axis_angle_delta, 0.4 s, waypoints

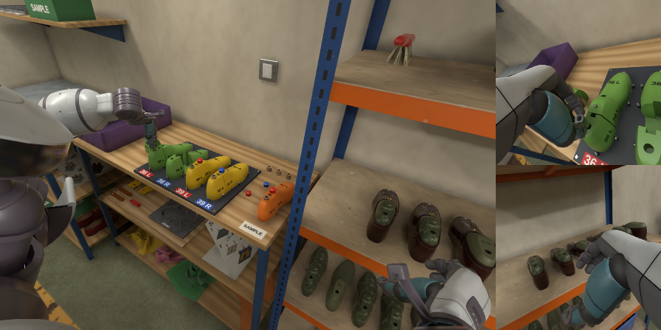R 689 -281 1082, 39 58 -72, 91 -38 19, 80, tips 21 8 153, 30 108 155, 6 108 154. L 446 636 988, 3 7 -100, -37 -93 -7, 9, tips 21 -43 152, 30 -75 154, 6 -70 153. Base. Camera 268 -335 1514, 47 68 -57, 84 -54 4

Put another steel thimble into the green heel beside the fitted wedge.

right position: 0.0 0.1 0.0; gripper: 8.0; thumb: 0.0 0.0 0.0; index: 0.0 0.0 0.0; middle: 0.0 0.0 0.0
left position: 0.0 0.0 -1.0; rotation: -0.40 -0.89 -0.23 0.4; gripper: 0.0; thumb: 0.2 -0.7 -0.2; index: 0.0 0.7 -0.2; middle: 0.0 0.0 0.0
base: 0.0 0.0 0.0
